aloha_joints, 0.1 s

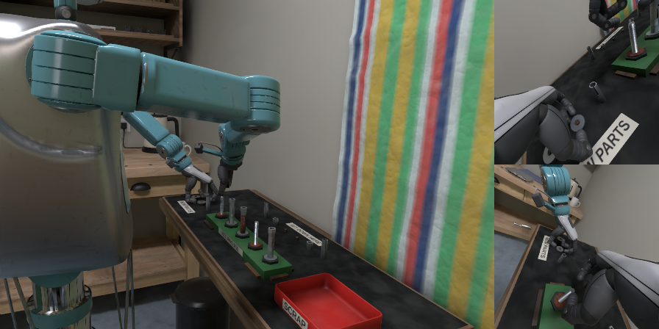R joints 87 -2 -108 77 76 -35 30, 433 161 103, -12 7 -99, 50 87 0, 17, tips 17 24 106, 17 69 107, 6 43 74. L joints 81 72 -119 103 38 -17 59, 433 344 16, -3 -14 -99, -98 21 0, 20, tips 17 -22 106, 17 -71 108, 6 -44 75. Torso joints 380. Base. Camera 37 -815 422, 43 88 -21, 90 -43 4
[1.406, 1.254, -2.072, 1.806, 0.670, -0.299, 1.038, 0.21, 0.017, -0.022, 0.106, 0.017, -0.071, 0.108, 0.006, -0.044, 0.075, 1.525, -0.028, -1.880, 1.348, 1.322, -0.606, 0.524, 0.18, 0.017, 0.024, 0.106, 0.017, 0.069, 0.107, 0.006, 0.043, 0.074, 0.380, 0.000, 0.000, 0.000]

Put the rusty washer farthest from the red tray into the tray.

[1.407, 1.255, -2.072, 1.808, 0.670, -0.301, 1.038, 0.21, 0.017, -0.023, 0.106, 0.017, -0.072, 0.108, 0.006, -0.044, 0.075, 1.389, -0.029, -1.814, 1.284, 1.223, -0.631, 0.468, 0.18, 0.017, 0.025, 0.106, 0.017, 0.069, 0.107, 0.007, 0.043, 0.074, 0.380, 0.000, 0.000, 0.000]
